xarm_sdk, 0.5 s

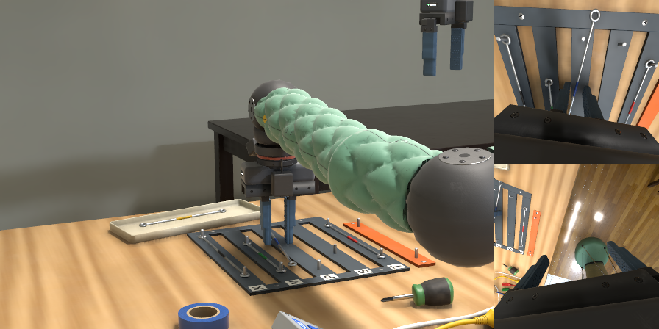R 634 97 1129, 0 0 -100, 0 -100 0, 110. L 776 414 877, 0 0 -100, -70 -71 0, 24. Camera 91 1450 1262, 57 -79 -21, -81 -58 -2
right.set_servo_cartesian([634.0, 96.7, 1128.9, 179.9, 0.2, 0.0])
right.set_gripper_position(850)
left.set_servo_cartesian([776.2, 413.8, 877.1, -180.0, -0.3, -44.7])
left.set_gripper_position(185)

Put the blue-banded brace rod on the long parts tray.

right.set_servo_cartesian([634.2, 96.5, 1128.9, 179.9, 0.1, 0.0])
left.set_servo_cartesian([776.4, 414.0, 879.5, -180.1, -0.3, -44.7])
left.set_gripper_position(0)
